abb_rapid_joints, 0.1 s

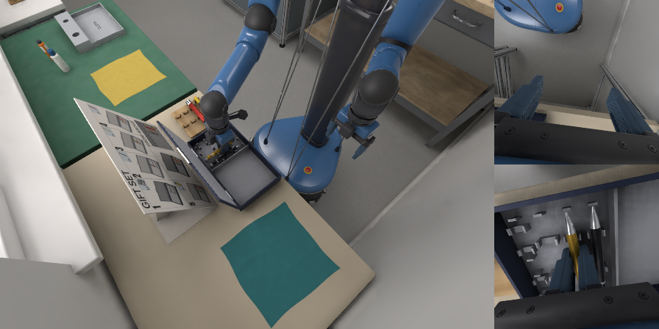R joints -26 23 64 0 -87 26, 524 1 24, 1 0 -100, 0 100 0, 12. L joints 21 -23 137 0 -114 -21, 265 286 141, 0 0 -100, 0 100 0, 94. Torso joints 753. Base. Camera 715 410 754, -26 -37 -89, -78 63 -3
T_ROB_R: MoveAbsJ [-26.1,23.2,64.4,-0.3,-87.3,26.0], vmax, fine, tool0;
T_ROB_R: g_MoveTo 11.7;
T_ROB_L: MoveAbsJ [20.7,-22.9,137.1,0.0,-114.2,-20.7], vmax, fine, tool0;
T_ROB_L: g_MoveTo 94.0;
Set_torso [752.7];
Set_base [0.0,0.0,0.0];

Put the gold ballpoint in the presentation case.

T_ROB_R: MoveAbsJ [-26.1,23.4,63.5,-0.3,-86.7,26.0], vmax, fine, tool0;
T_ROB_R: g_MoveTo 0.0;
T_ROB_L: MoveAbsJ [20.7,-22.8,137.0,0.0,-114.2,-20.7], vmax, fine, tool0;
Set_base [0.1,0.2,0.0];
